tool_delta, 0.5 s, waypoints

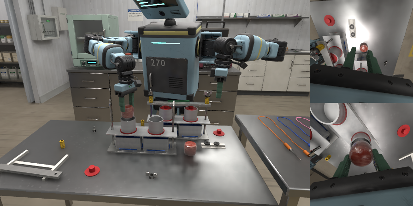R -133 358 902, 0 100 0, -51 0 -86, 56. L 285 281 858, -1 100 0, -35 0 -94, 29. Base. Camera 587, 0 35 94, 100 0 0

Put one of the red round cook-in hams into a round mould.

R500500537501500499497 L500500500500500500500 B500500500
